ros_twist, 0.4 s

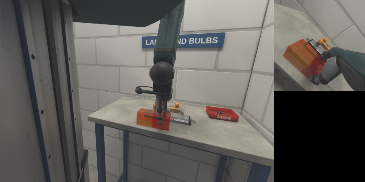R 240 289 922, 5 -3 -100, 49 87 0, 52, tips 15 14 125, 24 81 126, 6 81 125. Base. Camera 39 -190 1164, 17 96 -23, 99 -17 3

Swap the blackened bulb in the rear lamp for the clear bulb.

twist: {linear: {x: 0.005, y: 0.006, z: 0.069}, angular: {x: 0.01, y: 0.01, z: -0.03}}
gripper: {position: 0.036}
thumb: {thumb_x: 0.001, thumb_y: 0.008, thumb_z: -0.004}
index: {index_x: 0.000, index_y: -0.008, index_z: -0.002}
middle: {middle_x: 0.000, middle_y: -0.011, middle_z: -0.003}
cmd_vel: {linear: {x: 0.000, y: 0.000}, angular: {z: 0.000}}
